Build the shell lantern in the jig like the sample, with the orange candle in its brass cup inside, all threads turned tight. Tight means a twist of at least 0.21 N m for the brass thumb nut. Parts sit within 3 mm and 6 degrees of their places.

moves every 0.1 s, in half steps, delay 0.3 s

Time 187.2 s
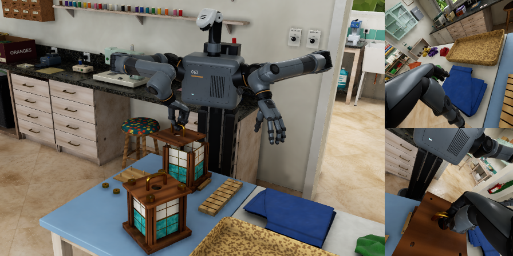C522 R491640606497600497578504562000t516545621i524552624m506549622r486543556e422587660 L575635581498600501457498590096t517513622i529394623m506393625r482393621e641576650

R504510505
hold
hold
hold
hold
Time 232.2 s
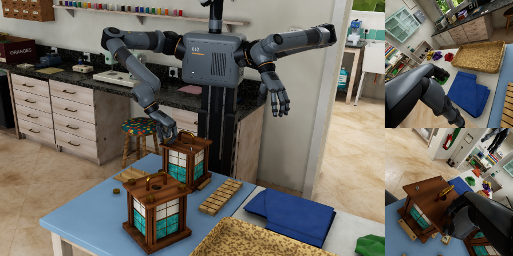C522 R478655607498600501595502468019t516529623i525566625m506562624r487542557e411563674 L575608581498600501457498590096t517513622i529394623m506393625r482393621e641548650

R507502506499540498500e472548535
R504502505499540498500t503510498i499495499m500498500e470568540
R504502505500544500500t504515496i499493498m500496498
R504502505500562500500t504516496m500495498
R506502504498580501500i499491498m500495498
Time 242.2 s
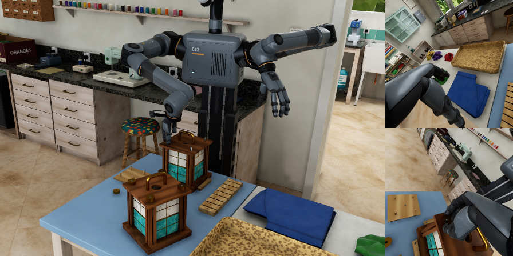C522 R480656607500600500485501599017t515531622i525566624m506561622r487541560e437576648 L575608581498600501457498590096t517513622i529394623m506393625r482393621e641548650

R499500503500536500500t508530487i499482494m500490495r500501499
R499500503499536498500t508533485i498480493m500488495r500501499e484494509
R499500503497536499500t508535483i498479492m500488494
R499500503498536501500
R499500503500536500500
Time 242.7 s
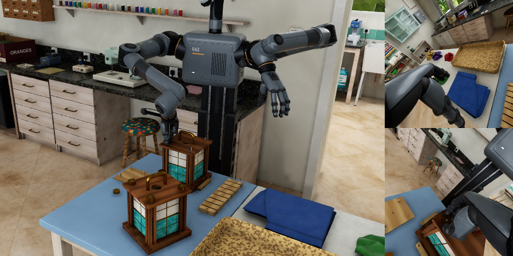C522 R479656607500600499519501598017t515531622i525566624m506561622r487542557e434576650 L575608581498600501457498590096t517513622i529394623m506393625r482393621e641548650

R499500503500536500500t509535483
R499500503500536500500
R499500503500536500500
R499500503500536500500
R499500503498536501500e476488520
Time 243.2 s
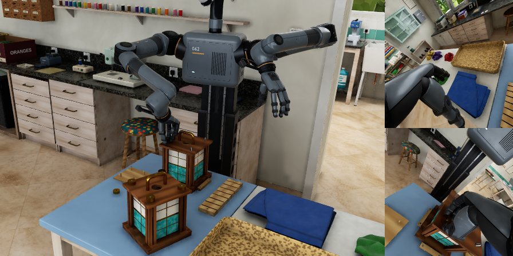C522 R479656606499600499551501586016t515531622i525566624m506561622r486543556e429576653 L575608581498600501457498590096t517513622i529394623m506393625r482393621e641548650

R499500503498536501500
R499500503500536500500
R500500504500536500500
R500500504500536500500
R500500504500536500500
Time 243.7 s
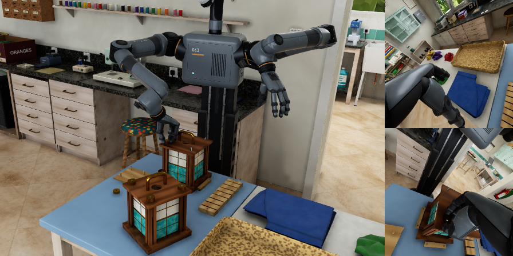C522 R479656606498600499577502563017t516531622i525566624m506561622r486543556e423574658 L575608581498600501457498590096t517513622i529394623m506393625r482393621e641549650

R500500504500536500500
R500500504500534500500e481488522
R502500504498534501500
R502500504498536501500
R502500504500536500500
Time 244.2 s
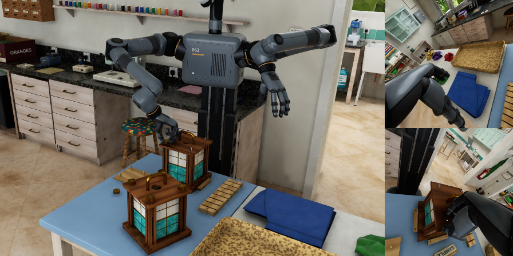C522 R479656606498600500594501533016t516531622i525566624m506561622r486543556e417573665 L575608581498600501457498590096t517513622i529394623m506393625r482393621e641549650

R502500504500536500500e487482519
R502498504500536500500
R502500504500536500500
R502500504498536501500
R502500504498536501500
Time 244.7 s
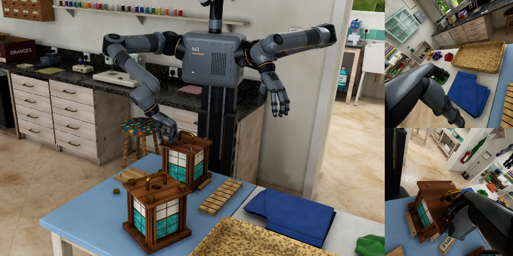C522 R478656606498600501600502500016t516531622i525566624m506561622r486543556e413570670 L575608581498600501457498590096t517513622i529394623m506393625r482393621e641548650

R502500504500536500500e495470513
R502500504501536502500
R502500504501534502500t510535483m500487494
R502500504500534500500
R502500504500536500500
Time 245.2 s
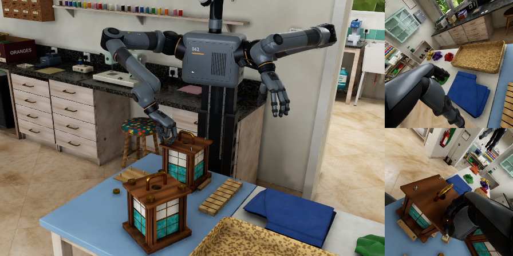C522 R478656607498600501594502466016t516531622i525566624m506561622r486543556e410564675 L575608581498600501457498590096t517513622i529394623m506393625r482393621e641548650

R503500503500528500500e497490508
hold
hold
hold
R504500505499514498500
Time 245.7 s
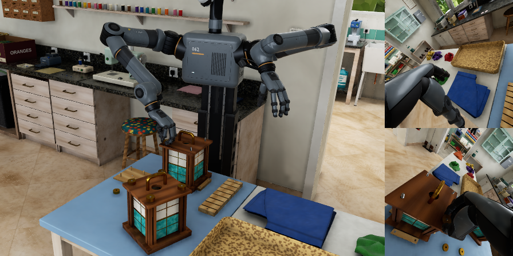C522 R478656607498600502580502440016t517531623i525566624m506561622r486543556e410559677 L575608581498600501457498590096t517513622i529394623m506393625r482393621e641548650

R504500505498528496500
R504500505498532496500
R504500505499532498500
R504500505500534500500
R506500504500534500500
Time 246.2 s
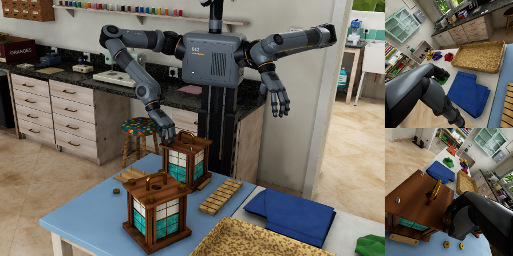C522 R478656607500600501571501430016t517531622i525566624m506561622r486543556e408562680 L575608581498600501457498590096t517513622i529394623m506393625r482393621e641548650

R506500504500534500500
R506500504499532498500
R505500502499532498500
R505500502500534500500
R505498502500534500500
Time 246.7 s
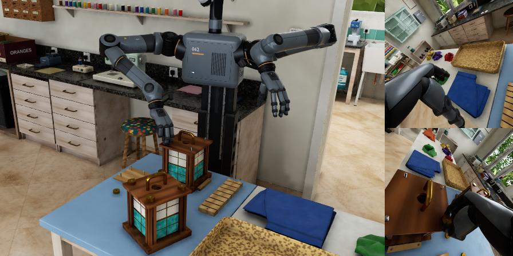C522 R478656607500600501546500411016t516531622i525566624m506561622r486543556e405573686 L575608581498600501457498590096t517513622i529394623m506393625r482393621e641548650

R505500502500534500500e505518491
R505500502500534500500
R507498501500534500500
R507498501500534500500
R507500501500532500500
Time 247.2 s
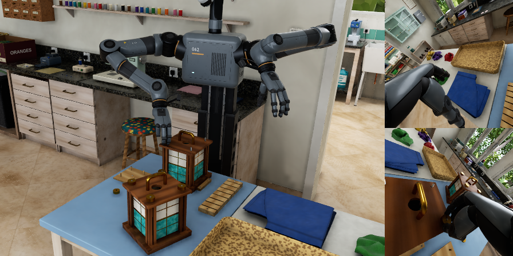C522 R477656607501600500516500401015t515532622i525566624m506561622r486543556e405579686 L575608581498600501457498590096t517513622i529394623m506393625r482393621e641548650

R509498500500524500500t512534484i498478492m500492496
R509498500500516500500
R507498501500512500500
R507498501500512500500
R506500499500512500500t512531485m500494497
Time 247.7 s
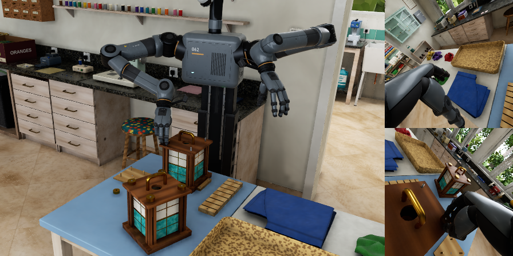C522 R477656607501600500489500401013t514533622i525567624m506557621r486543556e407584684 L575608581498600501457499590096t517513622i529394623m506393625r482393621e641549650

R506498499500512500500
R506498499500512500500t513530486i498478492m500495497
R508500499500512500500e507502486
R508498499500512500500
R506498499500512500500m500495498
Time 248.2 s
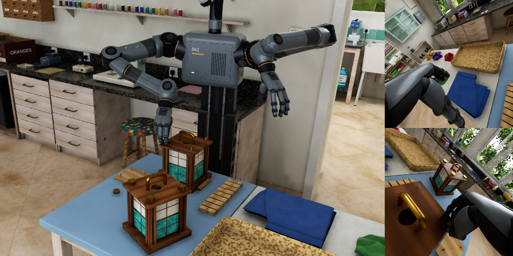C522 R477656608501600500478500402013t515533622i525567625m506557621r486543556e408586682 L575608581498600501457499590096t517513622i529394623m506393625r482393621e641549650

R506500499500512500500
R502500499500500500500
hold
hold
hold
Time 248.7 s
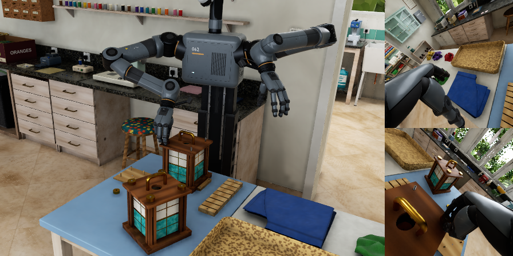C522 R477656608501600499469500405013t515533622i525568625m506557621r486543556e409587680 L575608581498600501457498590096t517513622i529394623m506393625r482393621e641548650

hold
R504500498500502500500t512530486m500498499
R504500498500512500500
R504500498500522500500
R504500498500526500500
R504500498500524500500
R508498499500514500500t510526488i498479493m500497499
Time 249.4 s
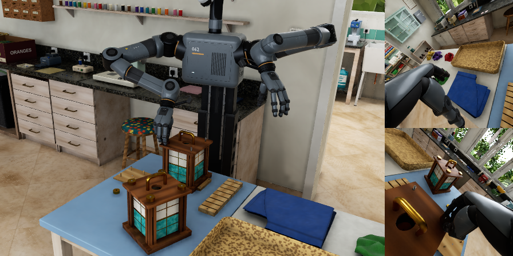C522 R477656608502600499467500406013t516533622i525568625m506556621r486543556e409587680 L575608581498600501457499590096t517513622i529394623m506393625r482393621e641548650

hold
Rt509524489
hold
R502500499500500500500t508522490m500501500
hold
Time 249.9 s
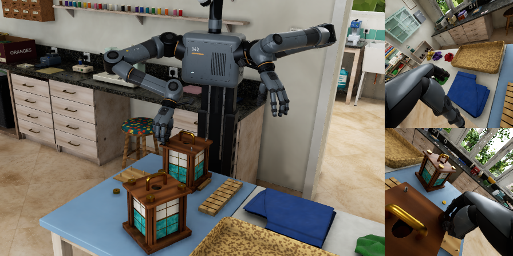C522 R477656608501600499454500411008t519536622i525568625m506552619r486543556e411590678 L574608581499600501457499590096t517513622i529394623m506393625r482393621e641548650

hold
Rt507526489i498475492m500497499
Rt506522492i498479494
Rt503509497i499491498m500499500
Rt500499500i500500499m500502501
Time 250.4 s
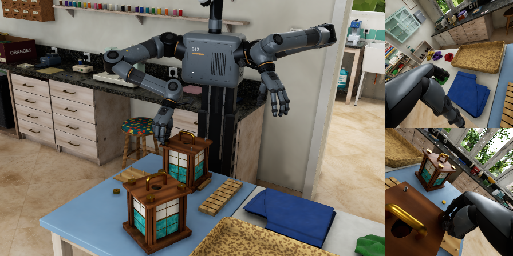C522 R476656609501600499454500411008t519536622i525568625m506553619r486543556e411590678 L575608581498600501457499590096t517513622i529394623m506393625r482393621e641548650

R505500498i500501499m500504501
Rt501499500i500502500m500504501
Rt501498499i500502500m500504500 L500500500
Rt502495500i500504500m500506501
Rt500488500i501509499m500514503r500499505
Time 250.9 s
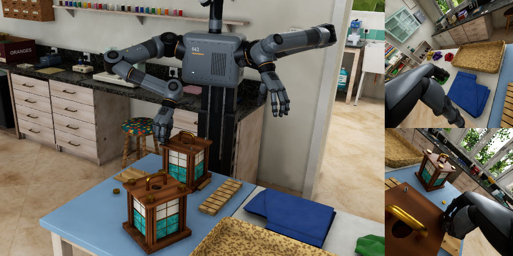C522 R476656608501600499454500411012t518533622i526569625m506553619r486543556e411590678 L575608581498600501457498590096t517513622i529394623m506393625r482393621e641548650

Rt499486501i501507500m500515504 L499500498
Rt498491501i500503500m500512504r500499505
Rt499497501i500498500m500507502r500499505
Ri500496500r500499505
Ri500496500m500502501
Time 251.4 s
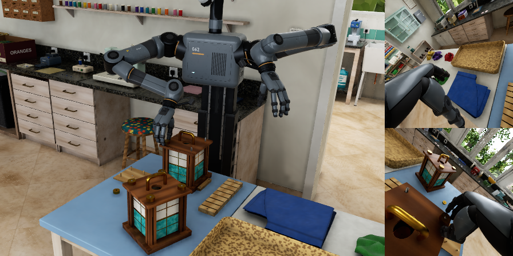C522 R477656608501600499454500411036t518521623i526578624m506568623r487542561e411590678 L575608581498600501457498590096t517513622i529394623m506393625r482393621e641549650

hold
Rt499500500i500499500r500500501
R500498500
R502486499
R505470496500498500500m500501500
R507462477500484500500 L501500502
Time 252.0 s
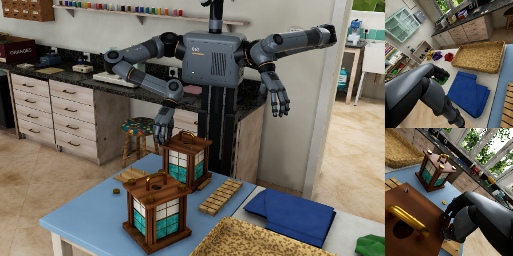C522 R477656608501600499454500411037t517520623i526573625m506573625r487540566e411590678 L575608581498600501457498590096t517513622i529394623m506393625r482393621e641549650

R505464454500468500500
R502478433500452500500
R503492420500438500500e501470488
R504500412502432499500e509468476
R504500412500432500500e515468469 L502500499
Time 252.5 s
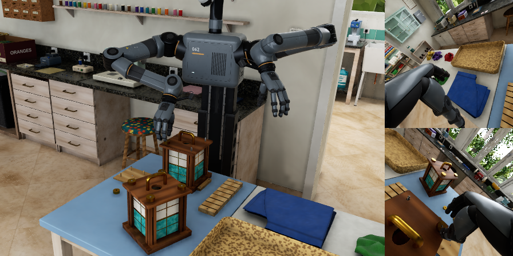C522 R478648603501600499465500406037t517520623i526573625m506574625r487540567e410586677 L575608581498600501457498590096t517513622i529394623m506393625r482393621e641549650

R504498421500432500500e518470468
R503498435500432500500e526468460
R500500452500434500500 L498500501
R499500468498436501500 L498500501
R499500487498436501500
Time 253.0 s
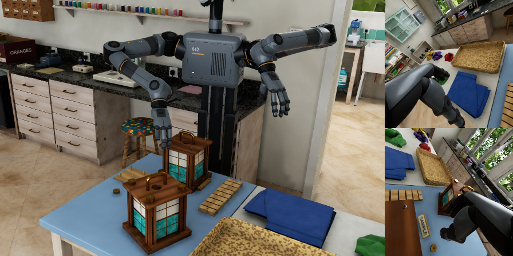C522 R479648581500600502527502404038t517520623i526573625m506574625r487540567e414577670 L575608581498600501457498590096t517513622i529394623m506393625r482393621e641548650

R501498506500434500500
R503498527500432500500
R502500543500432500500
R500500562500432500500
R499500575501432502500
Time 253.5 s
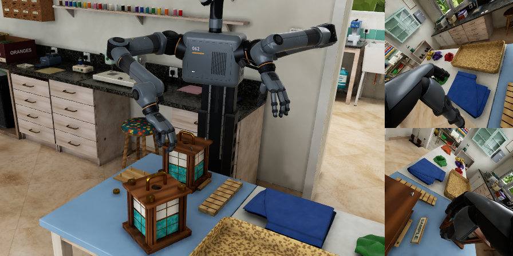C522 R479648574499600501578502438038t517520623i526573625m506574625r487540567e419573662 L575608581498600501457498590096t517513622i529394623m506393625r482393621e641548650

R499500584501432502500
R498502587503432501500
R498504582503438503500e493498508
R497506572502444504500e493494508
R498510549501462502500e497502503
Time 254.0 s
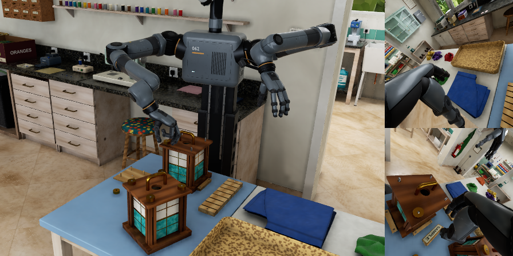C522 R480647591499600499600501497038t517520623i526573625m506574625r487540567e417578665 L575608581498600501457498590096t517513622i529394623m506393625r482393621e641548650

R498514525503482501500
R497512508
hold
hold
hold
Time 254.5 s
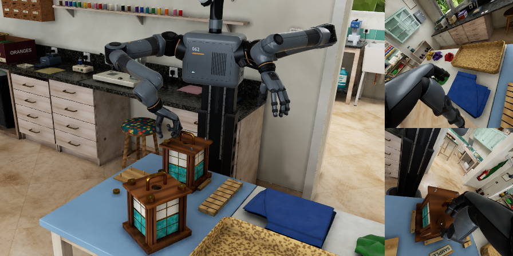C522 R479649606498600499592502538038t517520623i526573625m506574625r487540567e416578667 L575608581498600501457498590096t517513622i529394623m506393625r482393621e641548650

hold
R500512500
R499524498501500497500t500502500i500498500m500497500
R499526498t500504500i500495500m500494500
R499520498t500507500i499493500m500492500
R497512499t500511500i499489500m500489500
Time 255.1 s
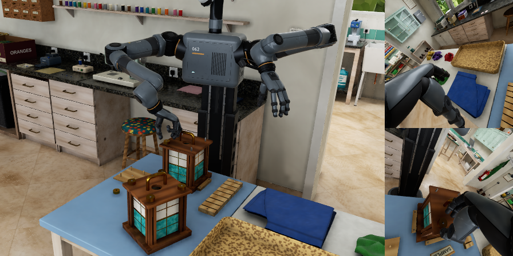C522 R479651606498600500592502539038t517520623i526573625m506574625r487540567e416579667 L575608581498600501457498590096t517513622i529394623m506393625r482393621e641548650

R500504500500502500500t500510500i500495500m500494500
Rt500500501i500501500m500494500
Rt501506498i500495498m500497498
Rt503522492i499487496m500490495r500500498
Rt504528489i499483495m500488494r500500497
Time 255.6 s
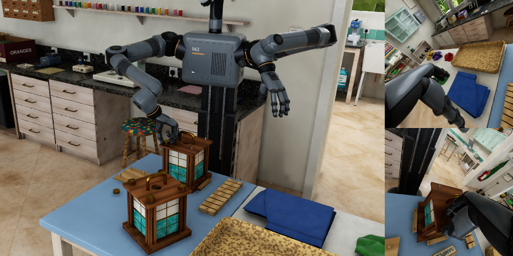C522 R479655606499600501592500538021t516527624i525566625m506564625r487540567e417582666 L575608581498600501457498590096t517513622i529394623m506393625r482393621e641548650

R500498500499502498500
R501498502499514498500t505528489i498481494m500489495r500500497
R501498502500528500500t506531487i498479493m500487494r500500497
R501498502500534500500t507535484i498478492m500485493
R500498500498534501500t509537483i498478492r500500497e483486521
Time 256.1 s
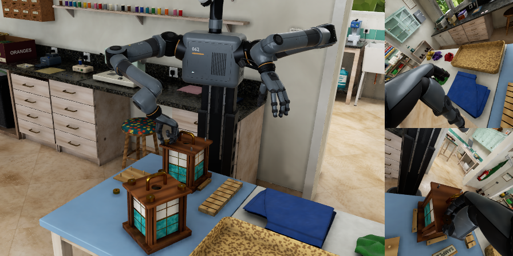C522 R479656606500600500593500538017t515530623i525566625m506560624r487541564e417582667 L575608581498600501457498590096t517513622i529394623m506393625r482393621e641548650

R500498500498526501500t510535484
R501498497500518500500t511533485i498480492m500486493r500501497
R501498497500514500500t512531487i498481493m500487494 L502500499
R500498500500512500500t512529488i498481494m500489495r500501498
R500498504500512500500t510527489i498482494m500493497r500501498
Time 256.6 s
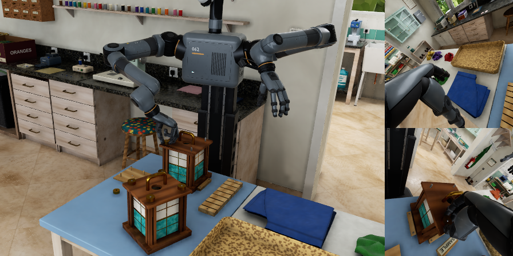C522 R479655606499600500599500512017t511530623i525565625m506561624r487541560e412580672 L575608581498600501457498590096t517513622i529394623m506393625r482393621e641549650

R501498506500514500500t508526490m500497499 L500498504
R501498506500522500500t507524491m500502501r500501499
R502498505500530500500t507522492i498482494m500503501
R502500504501534502500t508521493i499483495
R502500504501536502500e489480518
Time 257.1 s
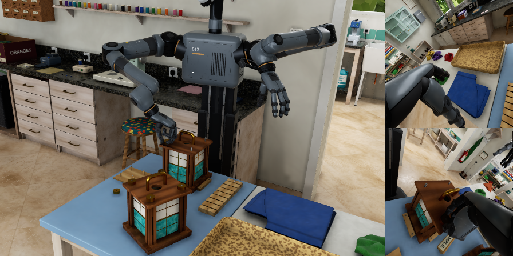C522 R479655605500600501600500499012t515531623i525566625m506553621r487542557e411579674 L575608580498600501457498590096t517513622i529394623m506393625r482393621e641548650

R502500504500536500500
R502500504500534500500
R502500504500526500500
R502500504500518500500
R503500507500514500500t510519493m500495497
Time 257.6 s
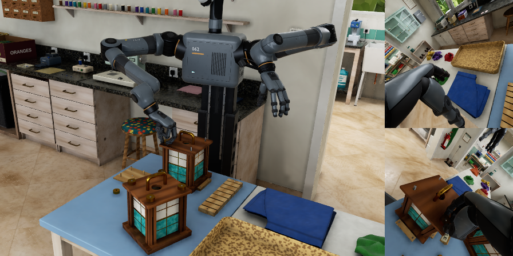C522 R478655605500600501595501468014t514531623i525566625m506556622r486543556e408576679 L575608581498600501457498590096t517513622i529394623m506393625r482393621e641548650

R504500509500512500500
R506500508500512500500
R506500508501512502500e500494500
R506502508503520501500
R506502508502530499500
